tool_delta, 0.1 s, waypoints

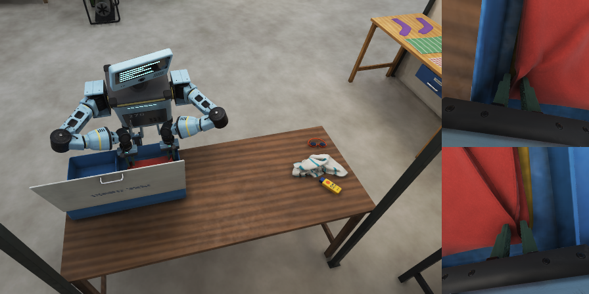R -506 1428 1100, 6 98 -20, -97 1 -25, 18. L -268 1428 1157, 5 98 -21, -97 0 -24, 18. Base. Camera 1488, 2 75 66, 100 -3 0

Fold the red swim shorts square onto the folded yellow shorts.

R508500461500500500499 L508500461500500500499 B500500500
